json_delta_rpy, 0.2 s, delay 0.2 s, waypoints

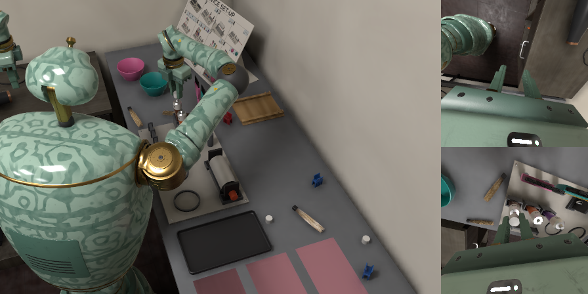R 541 -146 163, -1 -1 -100, -49 -87 1, 20. L 383 333 263, 0 0 -100, 87 48 0, 36. Base. Camera -681 -527 1160, 70 13 -70, 19 -98 0

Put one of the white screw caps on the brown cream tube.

{"right": {"position": {"x": -1.5, "y": 0.3, "z": -5.1}, "rotation": {"roll": 0.1, "pitch": -0.4, "yaw": -0.6}, "grip": 0.11}, "left": {"position": {"x": 0.1, "y": -0.4, "z": 0.4}, "rotation": {"roll": 0.8, "pitch": 0.3, "yaw": -0.1}}, "base": {"forward": -0.1, "left": 0.3, "turn_left": 0.0}}
